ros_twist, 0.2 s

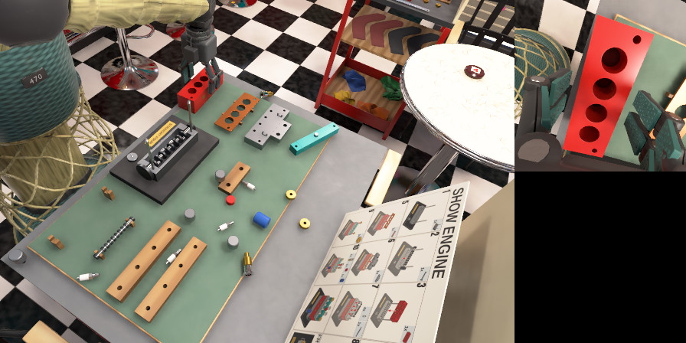R 430 332 64, 1 0 -100, 99 14 1, 78. Base. Camera 970 -283 724, -27 54 -80, 82 56 10

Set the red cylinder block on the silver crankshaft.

twist: {linear: {x: -0.001, y: 0.001, z: -0.034}, angular: {x: 0.00, y: 0.00, z: 0.00}}
gripper: {position: 0.078}
cmd_vel: {linear: {x: 0.000, y: 0.000}, angular: {z: 0.00}}
